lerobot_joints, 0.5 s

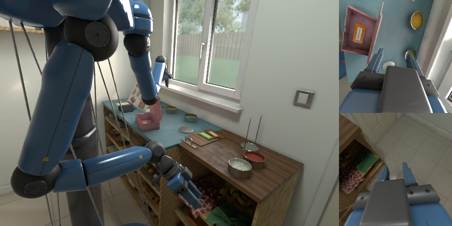R joints -35 -31 124 -34 -62 45, 371 -149 929, 70 -12 -70, -8 -99 9, 39. L joints 82 28 109 0 -111 50, 157 752 1132, 5 42 -91, 74 59 32, 65. Torso joints 772. Base. Camera 284 -650 1416, -4 94 -33, 100 6 5
{"right_j1.pos": -34.8, "right_j2.pos": -31.0, "right_j3.pos": 124.2, "right_j4.pos": -34.2, "right_j5.pos": -62.3, "right_j6.pos": 45.3, "right_grip.pos": 42, "left_j1.pos": 81.7, "left_j2.pos": 27.6, "left_j3.pos": 108.6, "left_j4.pos": -0.5, "left_j5.pos": -111.2, "left_j6.pos": 49.6, "left_grip.pos": 69, "t1.pos": 772.2, "forward.pos": 0.0, "left.pos": 0.0, "turn_left.pos": 0.0}

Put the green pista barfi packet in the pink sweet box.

{"right_j1.pos": -34.8, "right_j2.pos": -31.0, "right_j3.pos": 124.2, "right_j4.pos": -34.2, "right_j5.pos": -62.2, "right_j6.pos": 45.3, "right_grip.pos": 42, "left_j1.pos": 68.9, "left_j2.pos": 26.2, "left_j3.pos": 104.5, "left_j4.pos": -0.7, "left_j5.pos": -109.4, "left_j6.pos": 61.0, "left_grip.pos": 69, "t1.pos": 772.1, "forward.pos": 0.1, "left.pos": -0.1, "turn_left.pos": 0.0}
